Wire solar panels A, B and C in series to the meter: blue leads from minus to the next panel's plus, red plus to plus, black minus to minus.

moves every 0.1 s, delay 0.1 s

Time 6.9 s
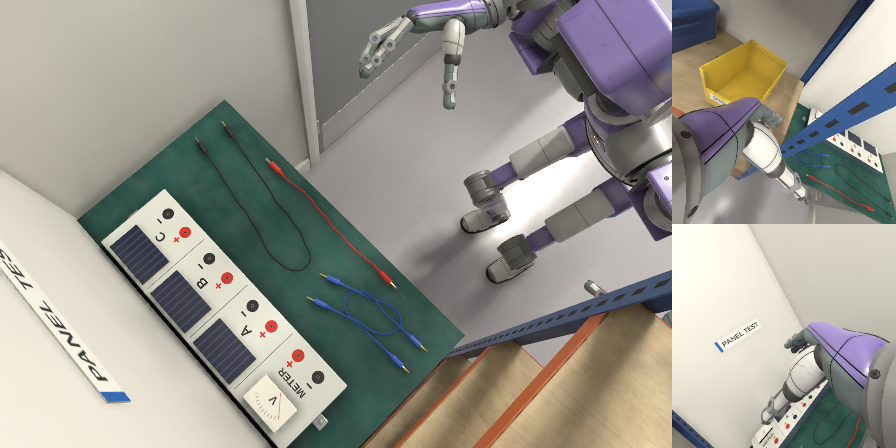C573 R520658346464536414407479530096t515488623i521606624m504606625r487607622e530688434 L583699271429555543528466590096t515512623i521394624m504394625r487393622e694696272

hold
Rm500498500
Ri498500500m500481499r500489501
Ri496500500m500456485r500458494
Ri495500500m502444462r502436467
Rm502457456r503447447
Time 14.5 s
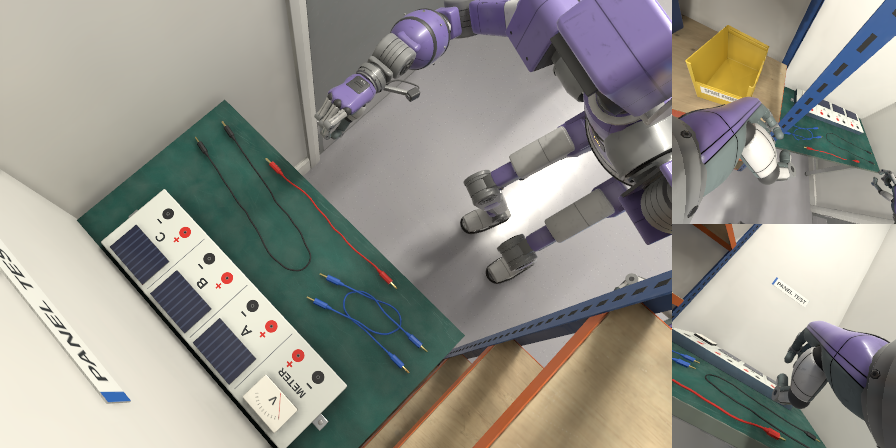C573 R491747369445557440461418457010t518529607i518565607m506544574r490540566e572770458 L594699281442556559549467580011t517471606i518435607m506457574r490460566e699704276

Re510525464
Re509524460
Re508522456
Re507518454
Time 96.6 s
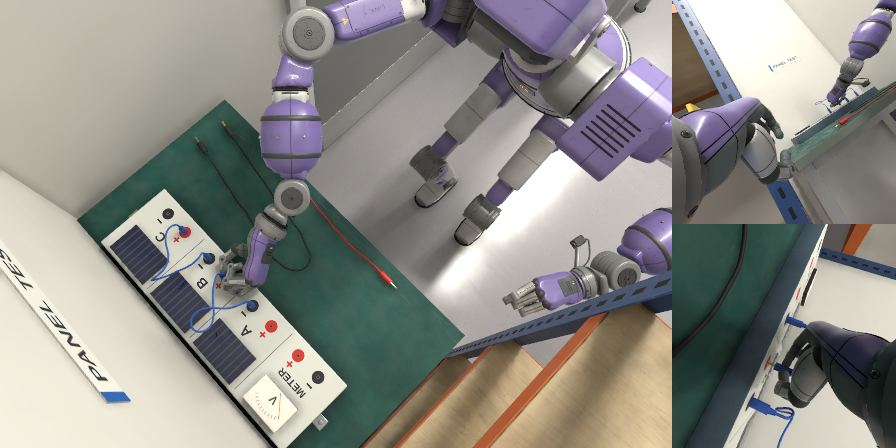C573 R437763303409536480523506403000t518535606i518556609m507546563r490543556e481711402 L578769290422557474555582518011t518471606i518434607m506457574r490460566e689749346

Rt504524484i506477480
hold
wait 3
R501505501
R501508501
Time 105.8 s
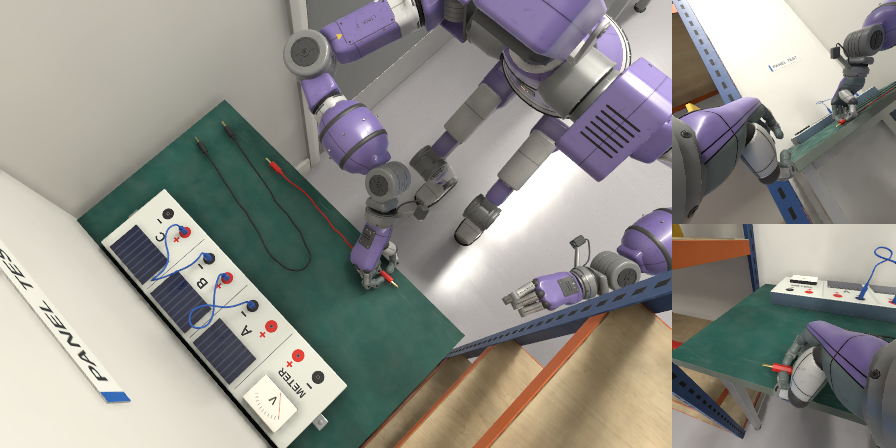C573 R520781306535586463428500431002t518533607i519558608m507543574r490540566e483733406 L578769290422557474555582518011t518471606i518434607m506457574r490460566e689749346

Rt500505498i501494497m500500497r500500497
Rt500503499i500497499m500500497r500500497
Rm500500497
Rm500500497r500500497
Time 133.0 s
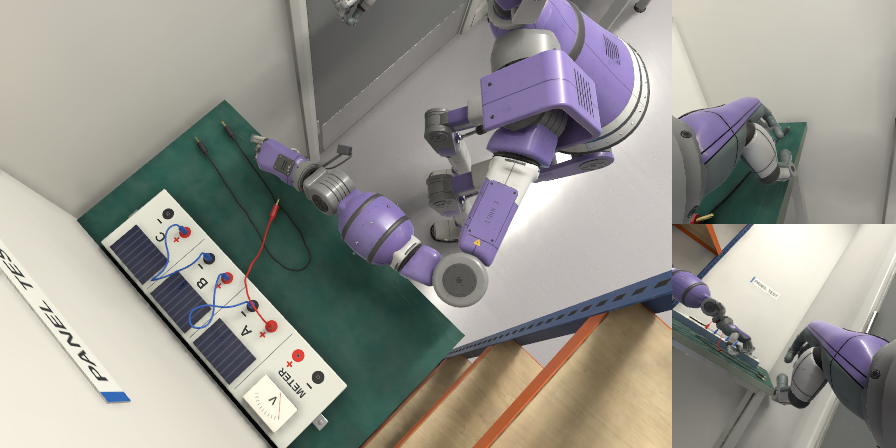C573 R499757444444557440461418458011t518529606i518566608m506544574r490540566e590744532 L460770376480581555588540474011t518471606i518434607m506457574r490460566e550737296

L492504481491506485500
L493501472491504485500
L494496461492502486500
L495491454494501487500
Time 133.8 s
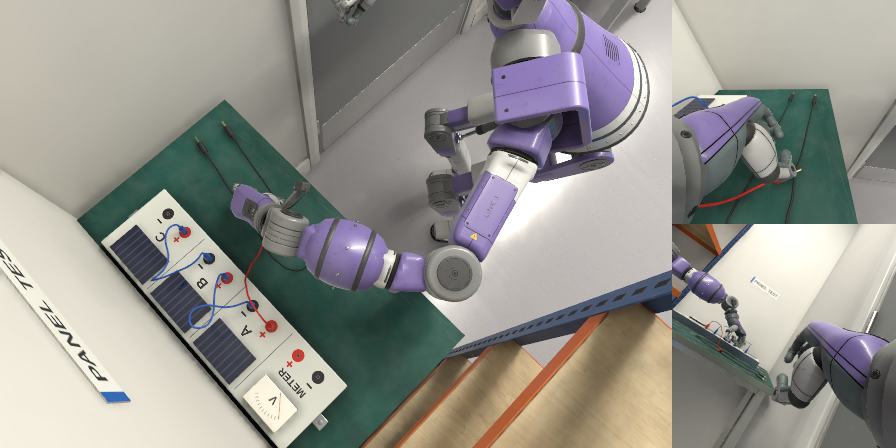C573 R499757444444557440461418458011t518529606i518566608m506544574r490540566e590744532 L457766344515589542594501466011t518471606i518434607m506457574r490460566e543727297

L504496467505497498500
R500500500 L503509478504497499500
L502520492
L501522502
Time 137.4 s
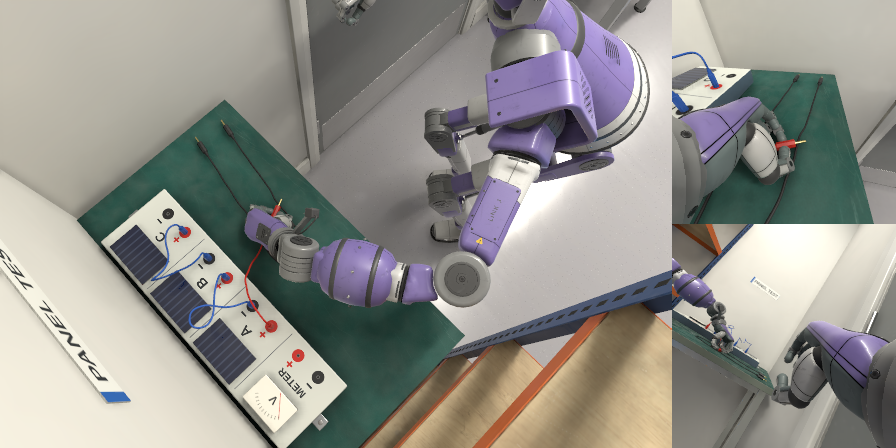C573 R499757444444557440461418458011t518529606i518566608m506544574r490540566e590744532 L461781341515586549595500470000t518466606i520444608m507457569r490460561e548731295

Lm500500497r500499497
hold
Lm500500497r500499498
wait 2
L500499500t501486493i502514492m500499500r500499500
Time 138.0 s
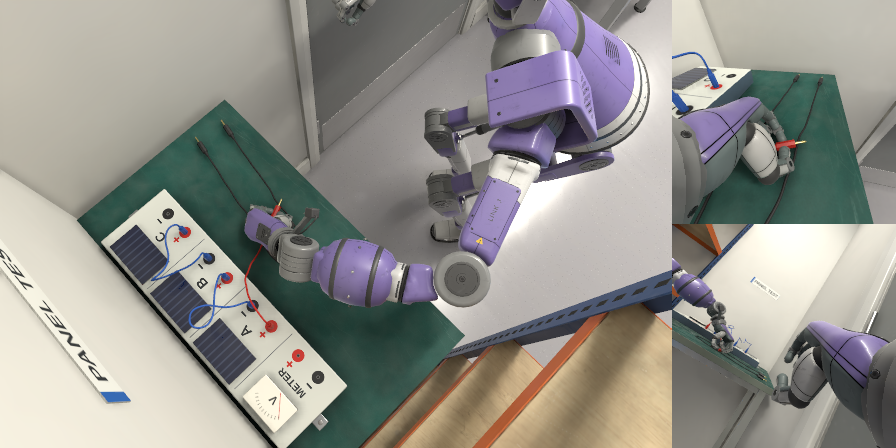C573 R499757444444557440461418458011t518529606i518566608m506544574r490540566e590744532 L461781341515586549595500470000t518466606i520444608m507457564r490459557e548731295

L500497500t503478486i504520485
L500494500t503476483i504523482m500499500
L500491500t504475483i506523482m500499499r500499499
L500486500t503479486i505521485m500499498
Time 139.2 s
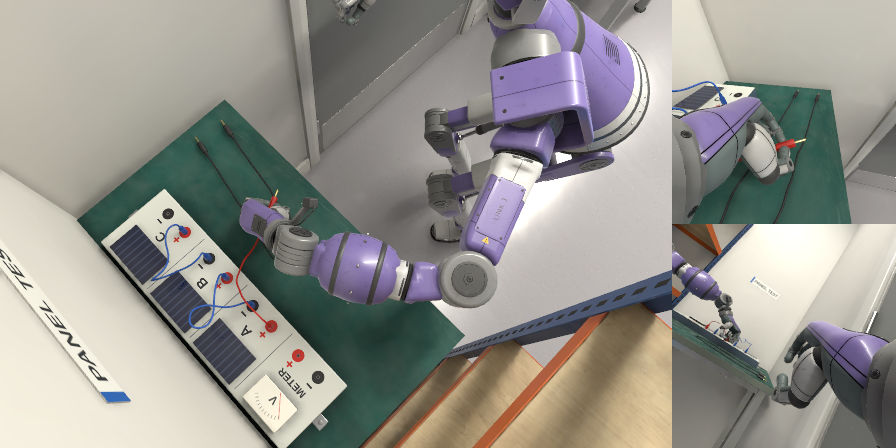C573 R499757444444557440461418458011t518529606i518566608m506544574r490540566e590744532 L461767341515586549595500470001t518466607i519445608m507454561r490456555e549726293

hold
hold
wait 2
Le499505501
Le500512502
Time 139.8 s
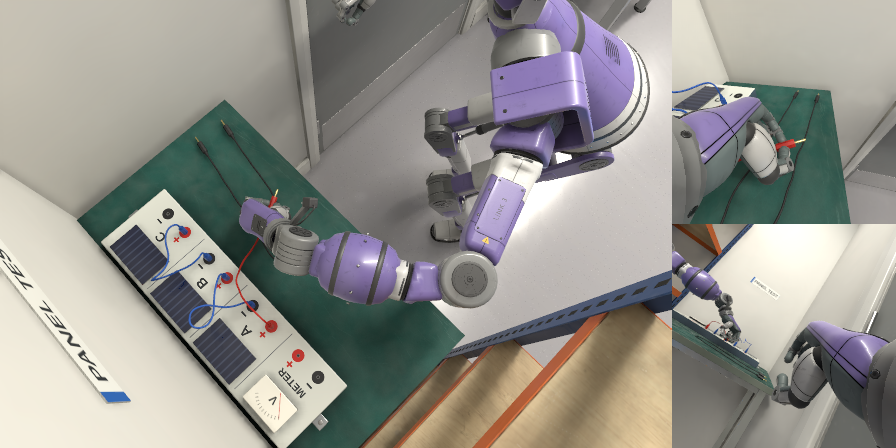C573 R499757444444557440461418458011t518529606i518566608m506544574r490540566e590744532 L461766341515586549595500470001t518466607i519445608m507455562r490456555e549726293

L500500500e500518504
Le500519505
Le499520506
Le499523508
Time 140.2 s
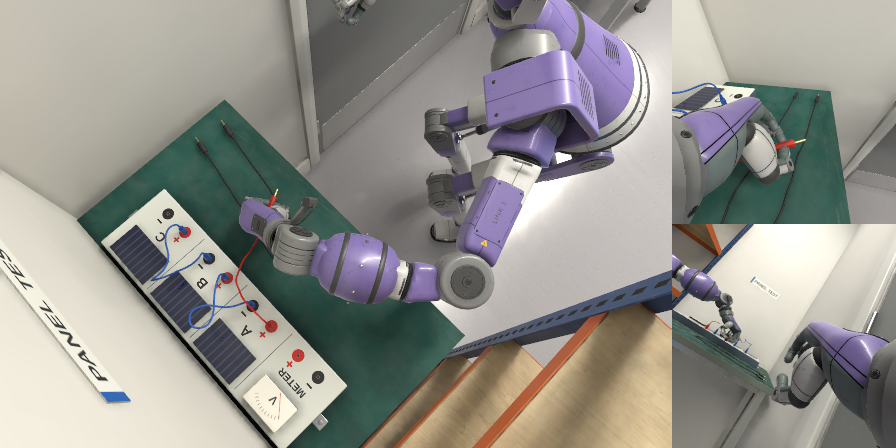C573 R499757444444557440461418458011t518529606i518566608m506544574r490540566e590744532 L461766341515586549595500470001t518466607i519445608m507455562r490456555e549732295

Le498524510
Le496525512
L500500500e495526514
Le494526517
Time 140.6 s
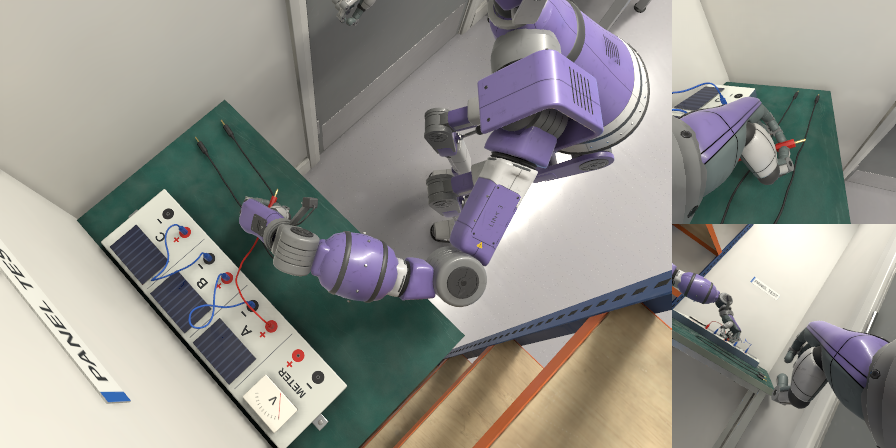C573 R499757444444557440461418458011t518529606i518566608m506544574r490540566e590744532 L461766341515586549595500470001t517466607i519445608m507455562r490456555e548743299

Le492527520
Le490526523
Lt501487493i503514491e488525526
Lt501484491i503516489e487522527
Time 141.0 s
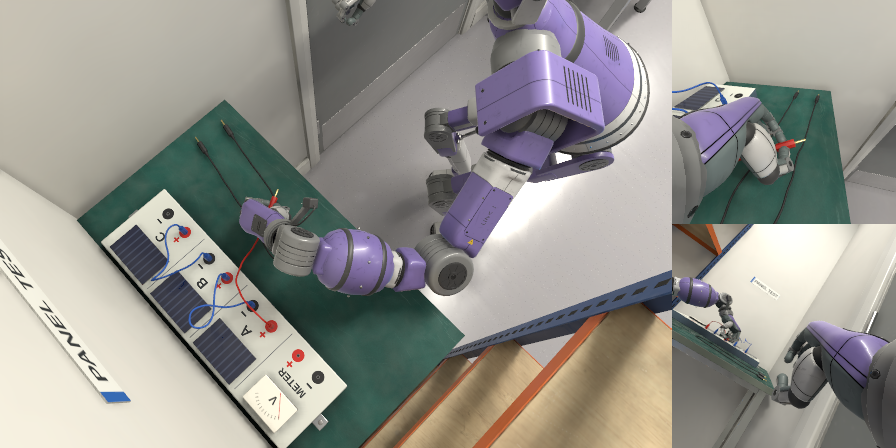C573 R499757444444557440461418458011t518529606i518566608m506544574r490540566e590745532 L461766341515586549595500470001t517466607i519445608m507455562r490456555e544755308

Lt502482489i504518487e486519529
Lt502479487i504520485e486515528
L500500500t503477485i505522483
hold
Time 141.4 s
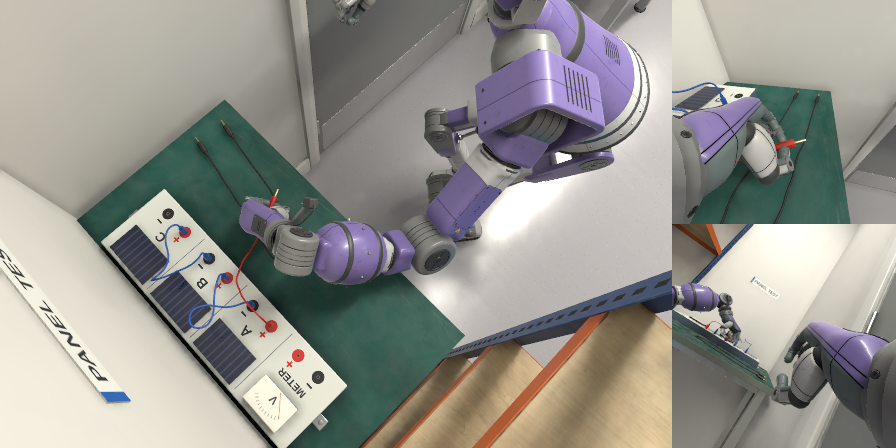C573 R499757444444557440461418458011t518529606i518566608m506544574r490540566e590744532 L461766341515586549595500470000t517466607i519445608m507455562r490456555e539763320

Lt502481489i504518487m500499499r500500499
Lt501486492i503515490
Lt501488494i503513492
hold
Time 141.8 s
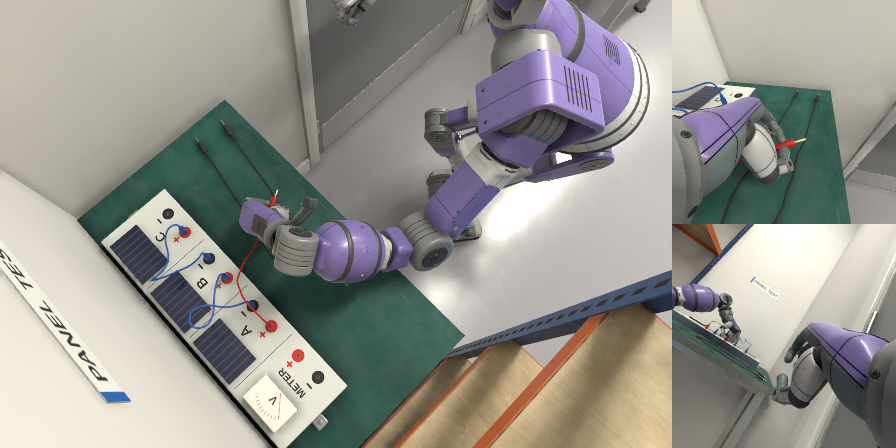C573 R499757444444557440461418458011t518529606i518566608m506544574r490540566e590744532 L461766341515586549595500470001t517465607i519445608m507454562r490456555e538763321

L501499498498500501500m500500501r500500501
L502496493495500502500
L504493486491500503500
L506491480488499504500
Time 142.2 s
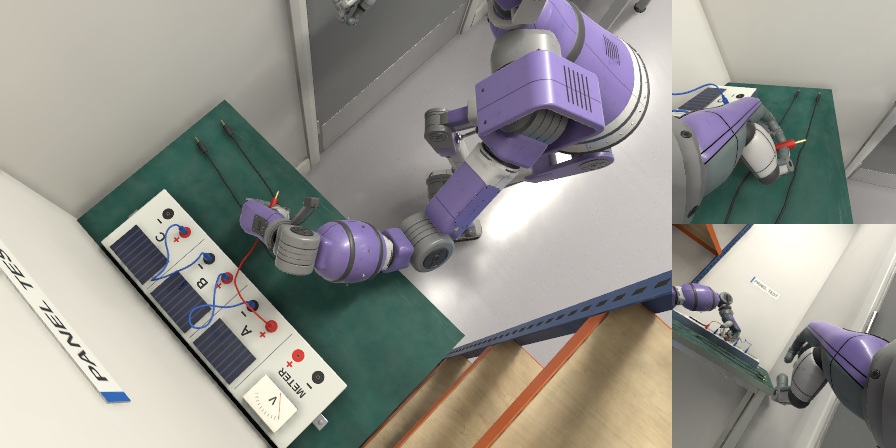C573 R499757444444557440461418458011t518529606i518566608m506544574r490540566e590744532 L462765340514588546595500470001t517466607i519445608m507454562r490456555e539763320

L508489476485499505500e507493487
L509488474483500505500e508492486
L509488472482500505500e510491484
L509488471482499505500
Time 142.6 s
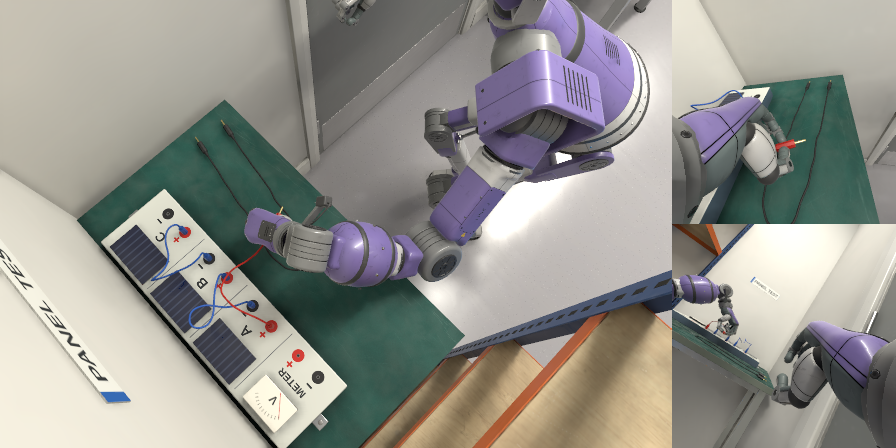C573 R499757444444557440461418458011t518529606i518566608m506544574r490540566e590745532 L464761329507596526596501471001t517466607i519445608m507454562r490456555e542759314

L509488472482499505500
L509488473482500506500
L510489472482500506500
L510489472482499505500
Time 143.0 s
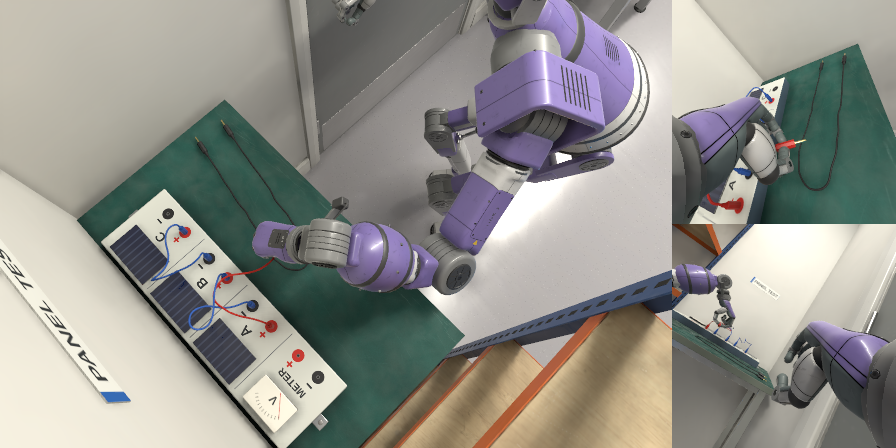C573 R499757444444557440461418458011t518529606i518566608m506544574r490540566e590745532 L468756315498600498596501471001t517466607i519445608m507454562r490456555e547755307

L509490471482499505500
L509493470482499506500
L509495470482499506500
L510496470482500505500
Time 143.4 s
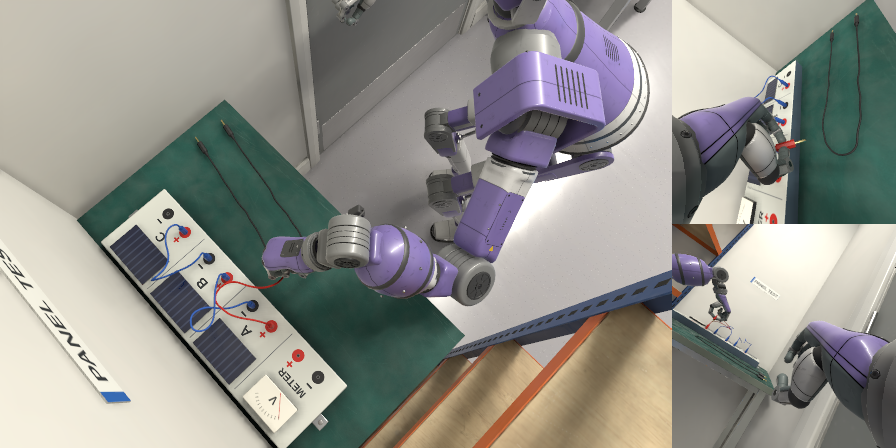C573 R499757444444557440461418458011t518529606i518566608m506544574r490540566e590745532 L472752301489595471596502472001t517466607i519445608m507454562r490456555e555752301

L510497470482500505500e522504496
L509498470482499506500
L509498470482499506500
L509497470482499506500
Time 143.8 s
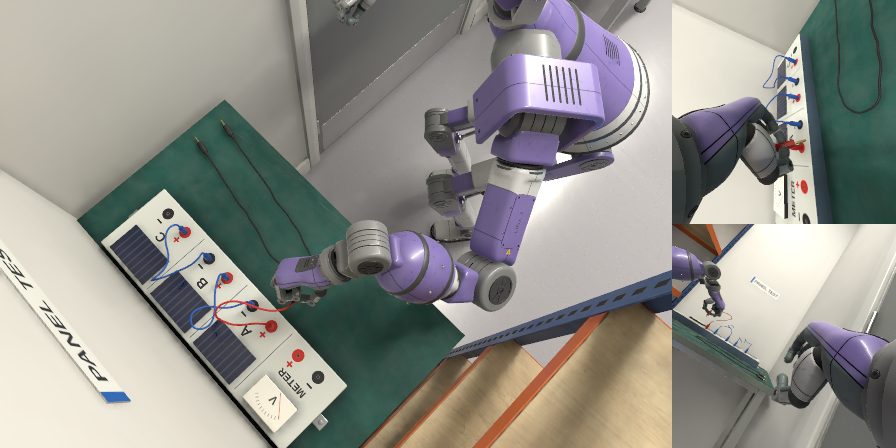C573 R499757444444557440461418458011t518529606i518566608m506544574r490540566e590744532 L475750287482583447596503472001t517466607i519445608m507454562r490456555e565753298

L509498469482499506500
L509499469481499505500
L504502472482499505500i503513491
L493508475482499506500t501486492i503514490m500501500
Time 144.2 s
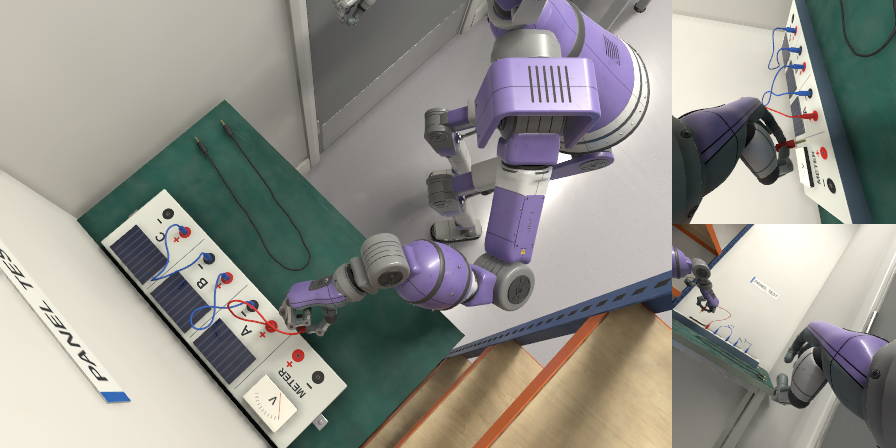C573 R499757444444557440461418458011t518529606i518566608m506544574r490540566e590744532 L479748273476563426596504472001t517466607i519445608m507454562r490456555e575757299

L487516481484499505500
L490522489489500503500t502484491i504516488
L495523495493500502500t502481489i504518486
L498515499
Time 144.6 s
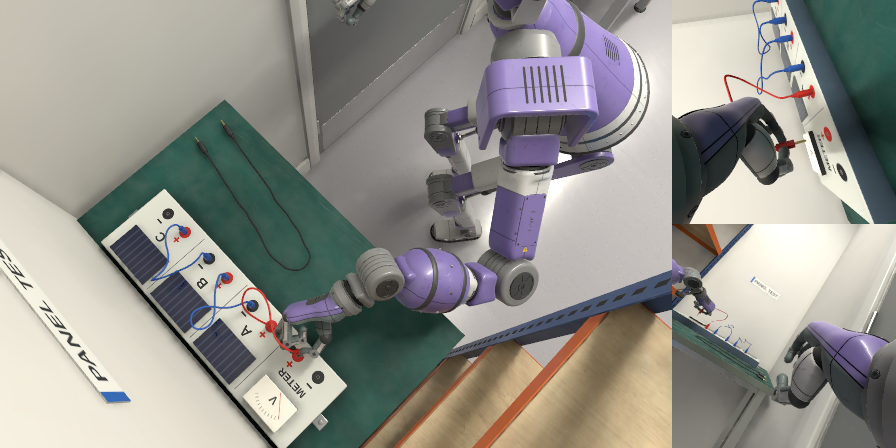C573 R499757444444557440461418458011t518529606i518566608m506544574r490540566e590744532 L475753264473543414596505472001t517466607i519445608m507455562r490456555e578762303

L499508501t501486492i503514490m500499499r500500499
Lt501488493i503513491m500499500
hold
L500500500m500500501r500500501
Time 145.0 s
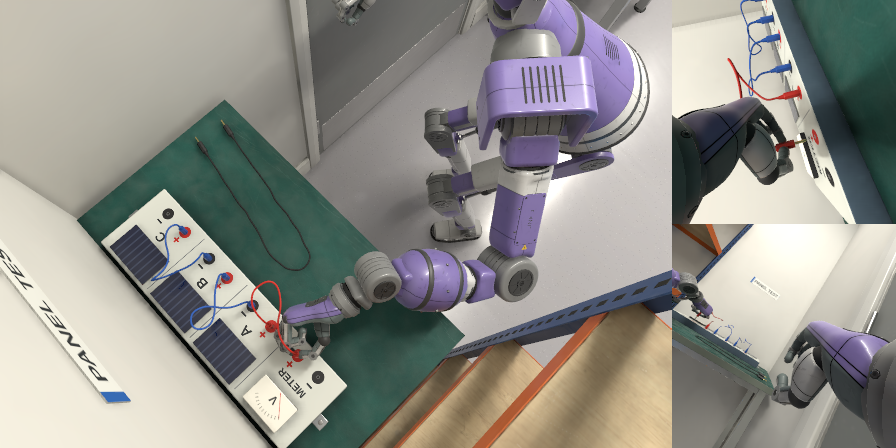C573 R499757444444557440461418458011t518529606i518566608m506544574r490540566e590744532 L475757264473541413596505472001t517466607i519445608m507454562r490456555e579765305

hold
hold
hold
Lt502487493i503513492
L500500500
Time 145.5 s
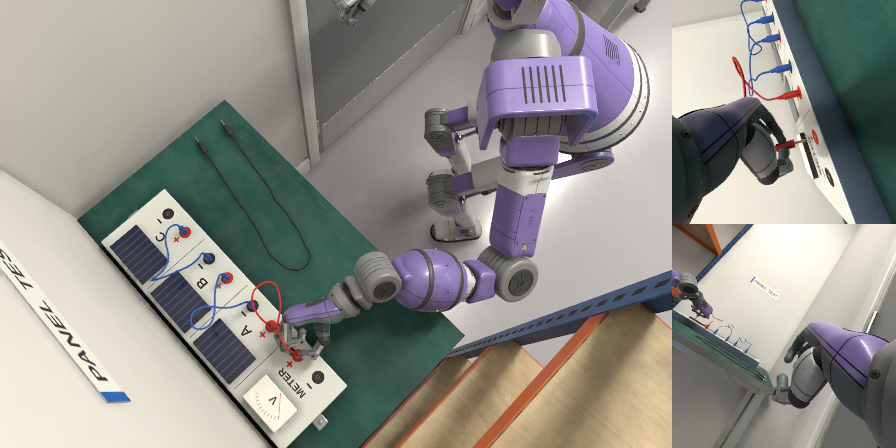C573 R499757444444557440461418458011t518529606i518566608m506544574r490540566e590744532 L475757264473541413596505472001t517466607i519445608m507454563r490456556e579765305

L500502500499500501500
L500504500499500502500
L500506500499500503500
L501505500
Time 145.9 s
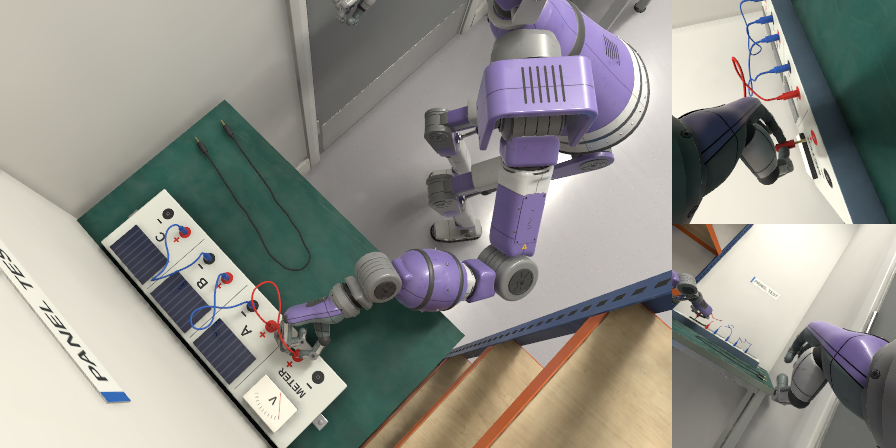C573 R499757444444557440461418458011t518529606i518566608m506544574r490540566e590744532 L475758264472540413596506472001t517466607i519445608m507454563r490456556e579766306

L501505500500500501500
L500505500
L500505500
L500505500
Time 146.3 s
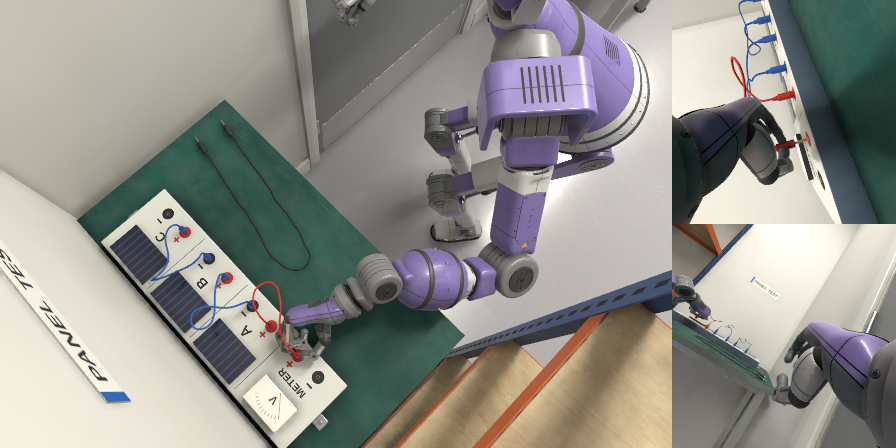C573 R499757444444557440461418458011t518529606i518566608m506544574r490540566e590744532 L475761263471539412596508472001t517466607i519445608m507454563r490456556e580768308

L500505500
L500505500
L500505500
L500506500t502486493
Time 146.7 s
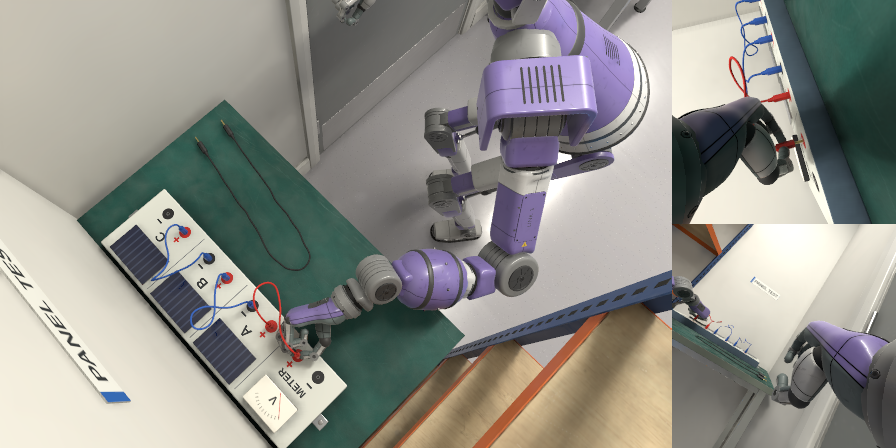C573 R499757444444557440461418458011t518529606i518566608m506544574r490540566e590744532 L475762263471538412596508472001t517466607i519445608m507454563r490456556e580768308

L500506500t502484491i503515490
L500506500t503481489i504518488
L500504499t504479487i505520486
Lt504476484i505522483
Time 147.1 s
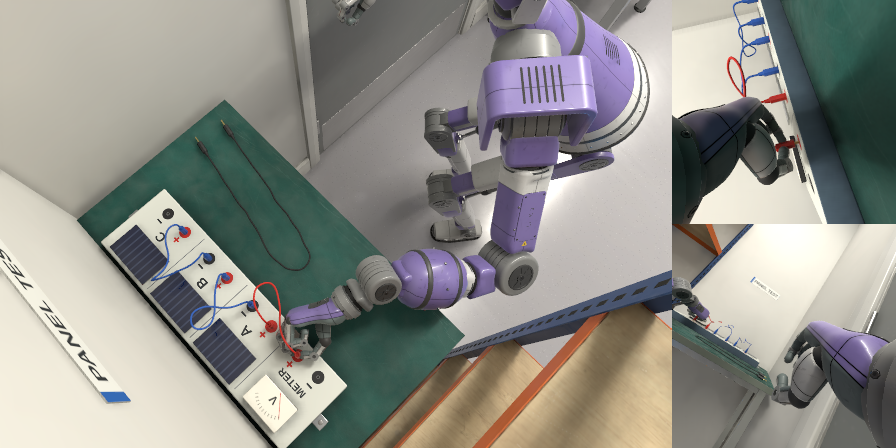C573 R499757444444557440461418458011t518529606i518566608m506544574r490540566e590744532 L475764264471539412596508472001t517466607i519445608m507454563r490456556e581769309

Lt504474482i506524481
hold
L500503500i506524480
L500505500
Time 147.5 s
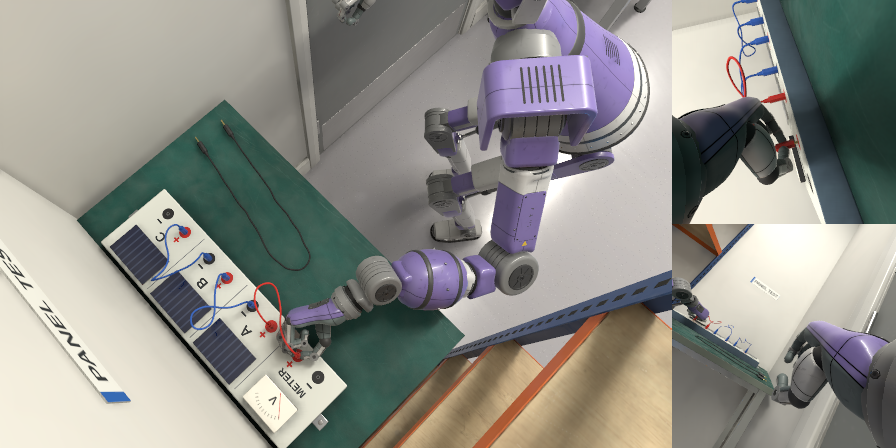C573 R499757444444557440461418458011t518529606i518566608m506544574r490540566e590744532 L475764263471539412596508472001t517465607i519445609m507454563r490456556e581769309

L500508500
L500511500e500506506
L501513500
L501514500
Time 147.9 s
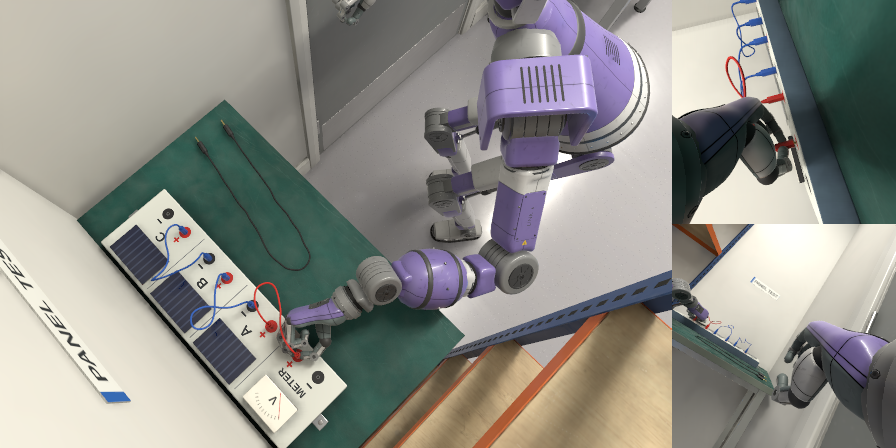C573 R499757444444557440461418458011t518529606i518566608m506544574r490540566e590745532 L475765264471538412596509472000t516465606i519445609m507454563r490456556e581770310

L501513499
hold
hold
L501508499
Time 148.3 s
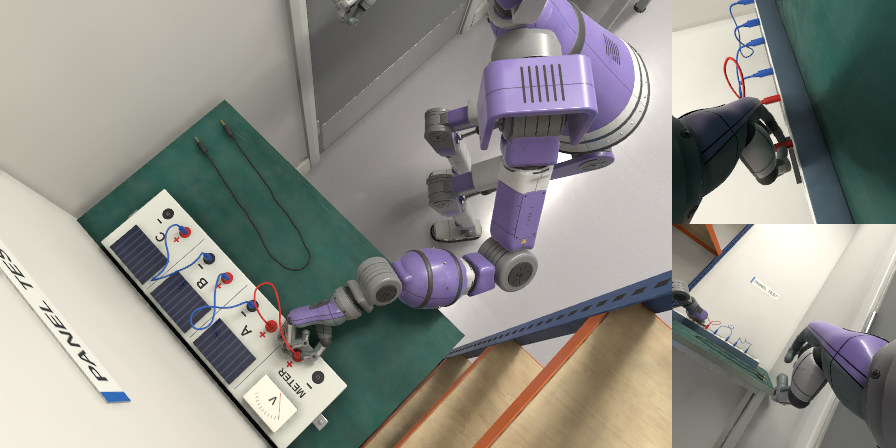C573 R499757445444557440461418459011t518529606i518566608m506544574r490540566e590745532 L475766264470537412595509472000t515464606i518444609m507454563r490456556e581771311

L501503499
L500500499
L500498499
L500497500
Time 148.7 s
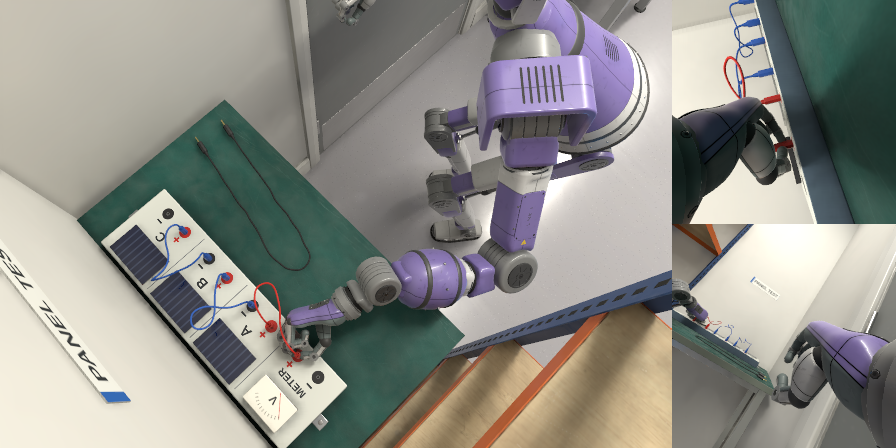C573 R499757444444557440461418458011t518529606i518566608m506544574r490540566e590745532 L475766264471539413596508472000t515464606i518445609m507454563r490456556e581770310

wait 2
Lt505474482i506525480r500501500
Lt504480487i504519486m500501503r500502502
Lt502493496i501505494m500501506r500501505
Lt501503501i499494499m500501509r500502509
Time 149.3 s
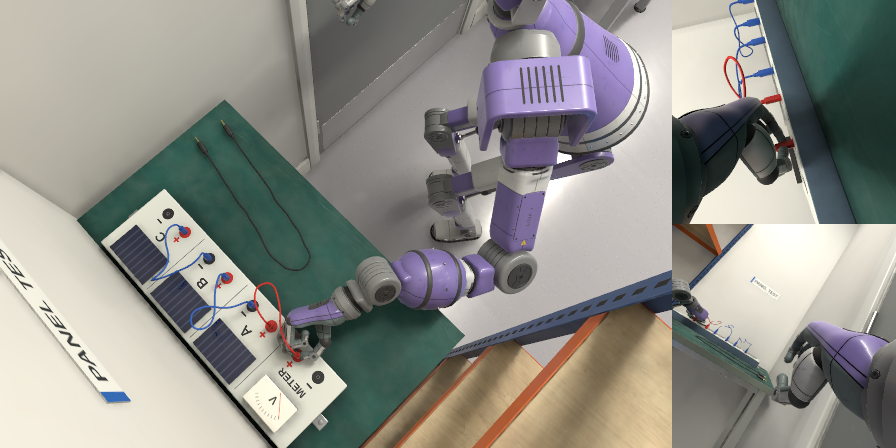C573 R499757444444557440461418458011t518529606i518566608m506544574r490540566e590745532 L475766263471539412596508472000t516465607i519445609m507455563r490457556e581770310

Lt501504501i499492499m500501505r500502508
Lt501505501i499493500m500500502
L500501500t500503499m500500502r500501503
Lt500500499i500499500
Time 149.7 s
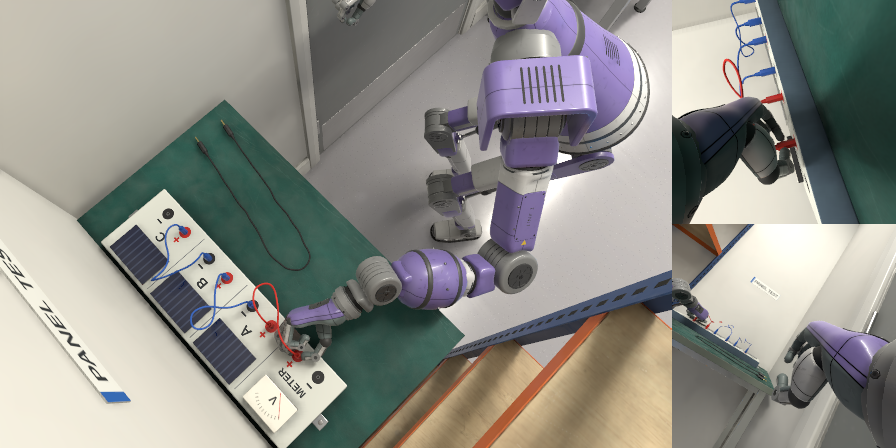C573 R499757444444557440461418458011t518529606i518566608m506544574r490540566e590744532 L475765263471538412596508472006t517468607i518438608m507456570r490460565e581770310

L501500501t500502499i500498500
L503497509m500500502
L506492518502500500500
L508483526505498501500r500500499
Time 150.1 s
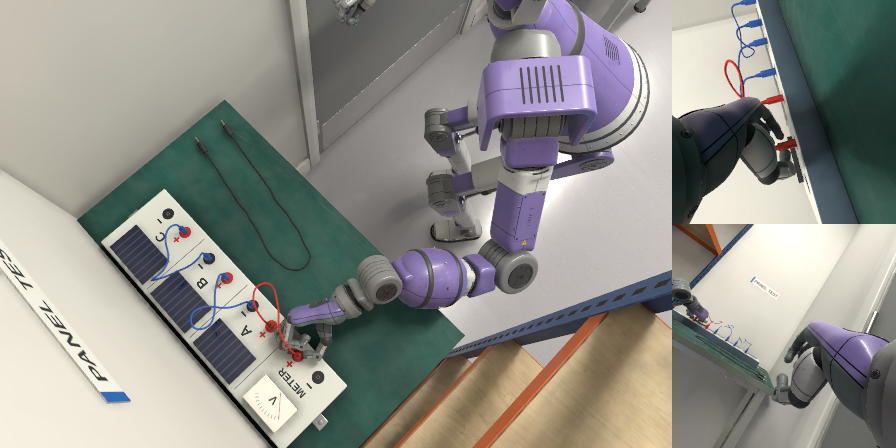C573 R499757444444557440461418458011t518529606i518566608m506544574r490540566e590745532 L476765265471539412596508472010t518470606i518435608m507456573r490460567e581770310

L508476532508497501500
L502477536513496501500
L494483536516495502500
L485491535518494502500
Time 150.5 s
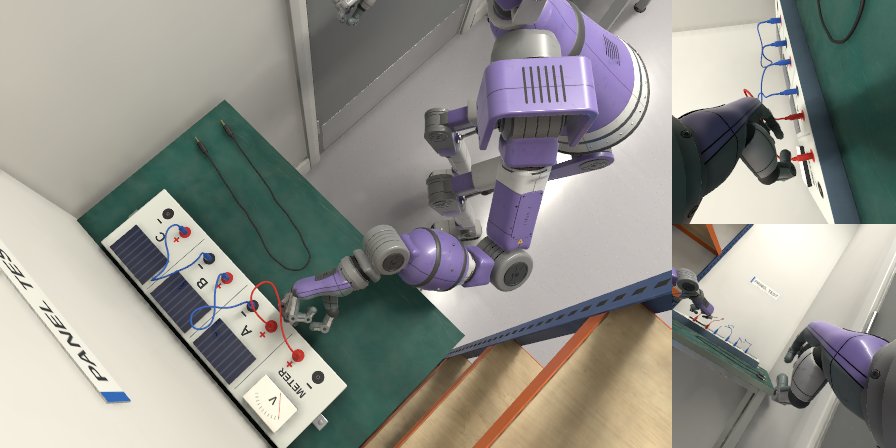C573 R499757444444557440461418458011t518529606i518566608m506544574r490540566e590745532 L478757278473549417596513477011t518471606i518435608m507456574r490460566e578772312

L480497534518494502500e457505516
L478500534517494502500
L477500535517494502500
L478500534517494502500
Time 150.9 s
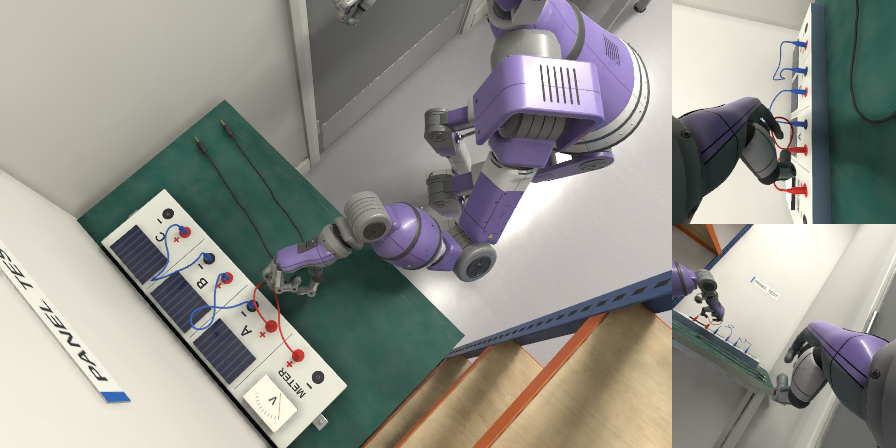C573 R499757444444557440461418458011t518529606i518566608m506544574r490540566e590745532 L471755294479569430597520490011t518471606i518435608m507456574r490460566e560774318

L478500534518494503500
L478500534517495503500
L478500534517495502500
L479500533517495502500
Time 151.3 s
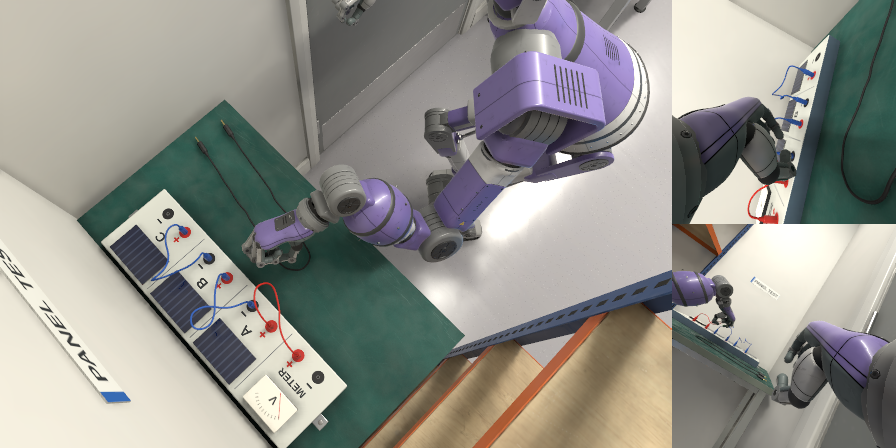C573 R499757444444557440461418458011t518529606i518566608m506544574r490540566e590745532 L462756310481584449597524505011t518471606i518435608m507456574r490460566e544774329

L479501533517494502500
L479502534518494502500
L479503533517495503500
L479505533517495503500
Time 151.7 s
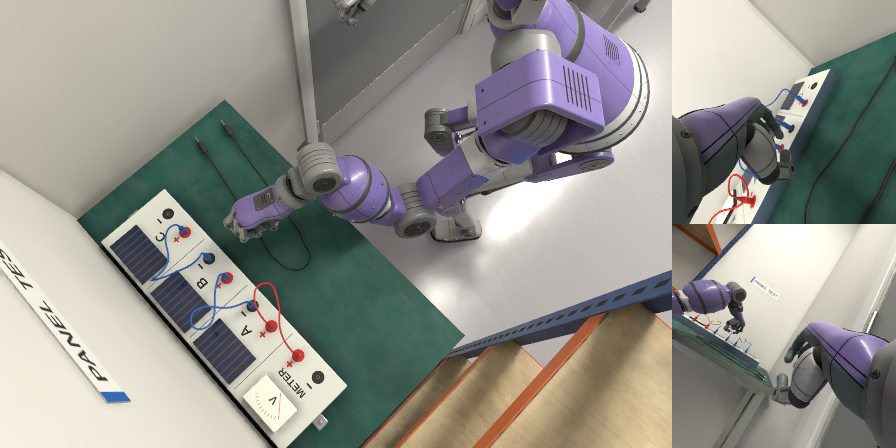C573 R499757444444557440461418458011t518529606i518566608m506544574r490540566e590745532 L453757326483594471595523520011t518471606i518435608m507456574r490460566e533771341

L479505533517494502500e488495515
L479505533517494502500e491493504
L480505531517494503500e493493502
L480506532517495503500e494494503
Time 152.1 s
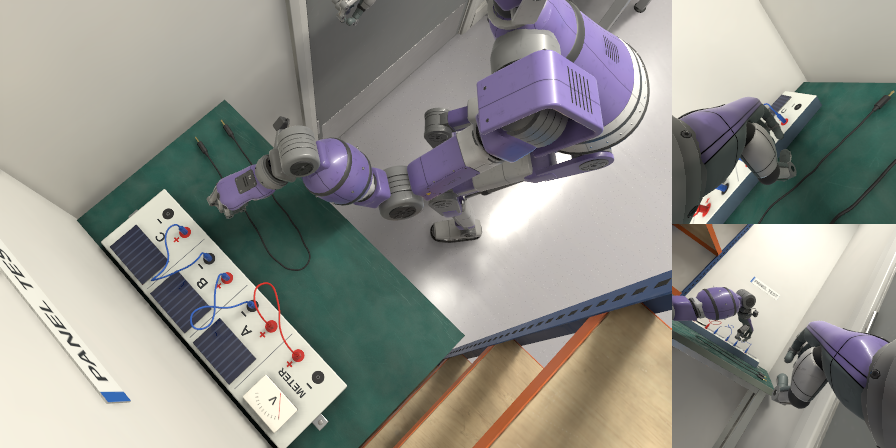C573 R499757444444557440461418458011t518529606i518566608m506544574r490540566e590745532 L443759342481598495592519534011t518471606i518435608m507456574r490460566e527769349

L479506533517495503500e493494502
L479506533518494503500e493494502
L480506532518494503500e494495503
L480508532517494503500e495495503
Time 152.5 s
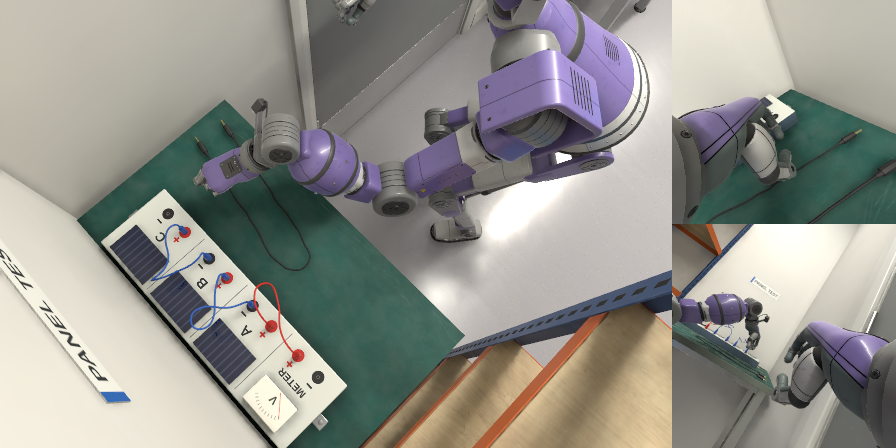C573 R499757444444557440461418458011t518529606i518566608m506544574r490540566e590745532 L434761357477596518588512546011t518471606i518435608m507456574r490460566e524766350

L482512529516495502500e497497501
L486517522513496502500e502501498
L491521513510497502500e505505496
L496516506506498501500e506505497
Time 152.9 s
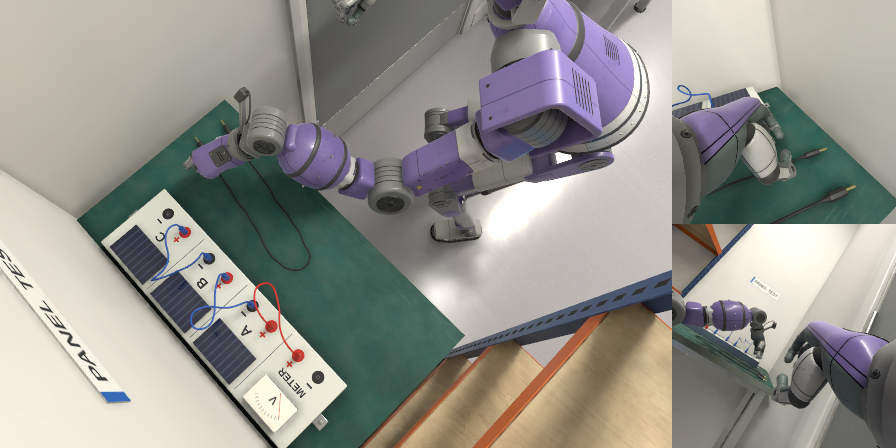C573 R499757444444557440461418458011t518529606i518566608m506544574r490540566e590744532 L426766370473588538584503554011t518471606i518435608m507456574r490460566e523765350

L499509502
L500504501501500501500
hold
L500499500500500500500
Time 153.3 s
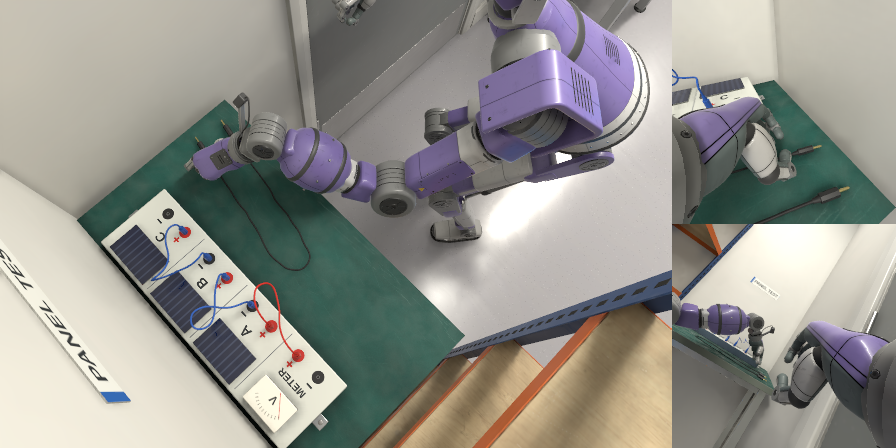C573 R499757444444557440461418458011t518529606i518566608m506544574r490540566e590744532 L425771372471586543583500556011t518471606i518435608m507456574r490460566e525766350

hold
hold
hold
L498503503
L495505507e497497498
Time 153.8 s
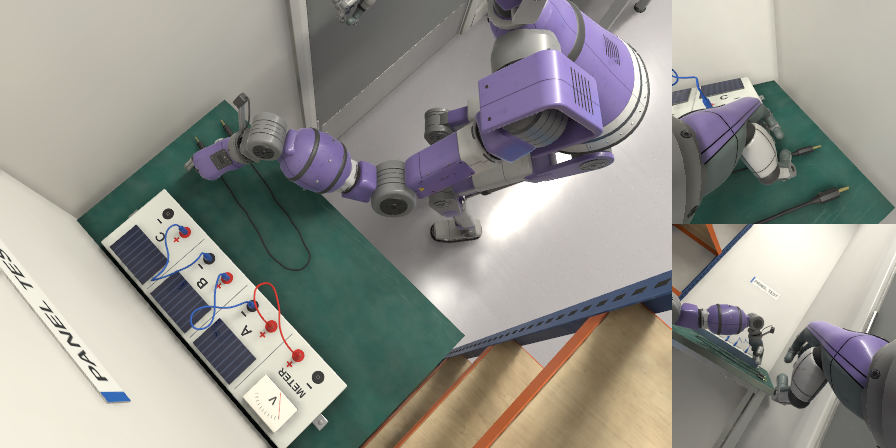C573 R499757444444557440461418458011t518529606i518566608m506544574r490540566e590744532 L425771372471586543583500556011t518471606i518435608m507456574r490460566e525766350

L493507510e496495496
L492509511e496496501
L491511512e496497506
L491513512e496497504
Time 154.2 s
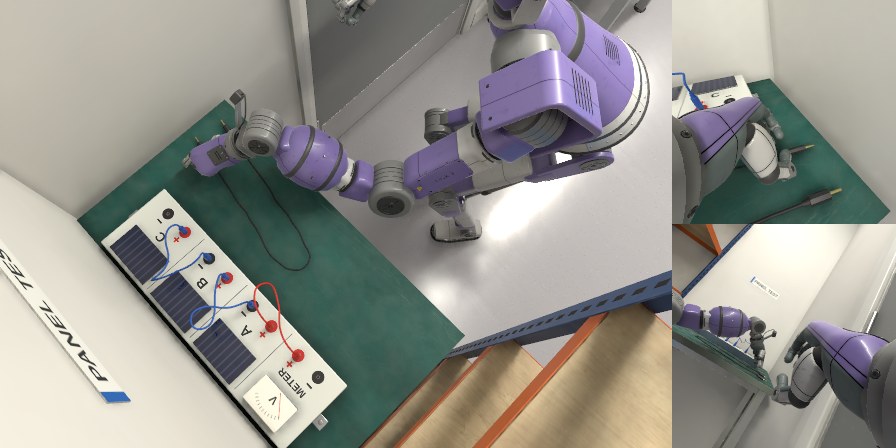C573 R499757444444557440461418458011t518529606i518566608m506544574r490540566e590744532 L422774376471586542583500556011t518471606i518435608m507456574r490460566e523765350

L495513508e498498499
L498512502e501500496
L500509500
L500505500
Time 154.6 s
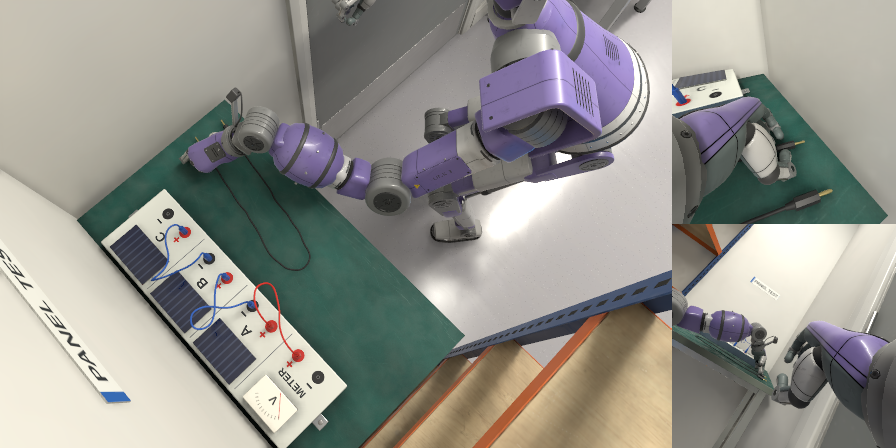C573 R499757444444557440461418458011t518529606i518566608m506544574r490540566e590744532 L420780379471586542583500556011t518471606i518435608m507456574r490460566e522764350

L500502500
hold
L500501500500500499500t500498500i500503500
Lt500495500i500505500
